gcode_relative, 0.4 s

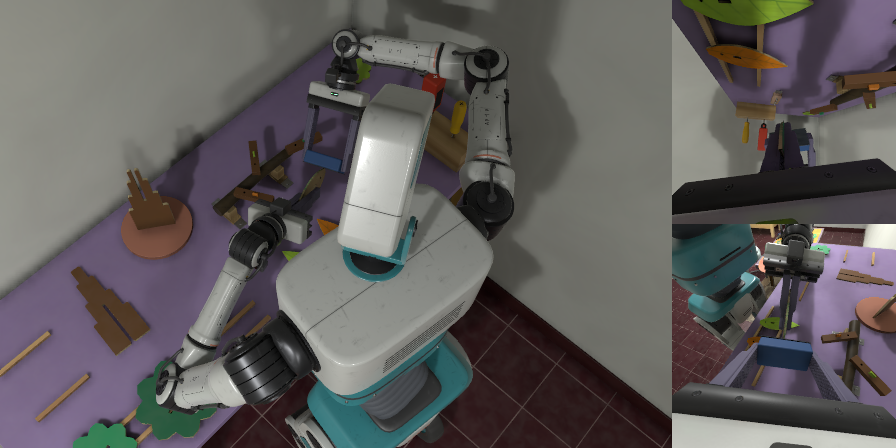R 426 -171 173, -42 55 -73, 88 44 -18, 89. L 383 -102 153, 33 -83 -44, 88 44 -18, 3. Base. Camera -269 353 1422, 38 -31 -87, -60 -80 2

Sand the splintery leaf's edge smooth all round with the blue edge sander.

T1 G91 G1 X-1.4 Y9.0 Z17.6 A2.6 B1.2 C-0.7 S78.9
T2 G91 G1 X0.9 Y-1.2 Z1.3 A-2.9 B-1.5 C0.7 S0.4
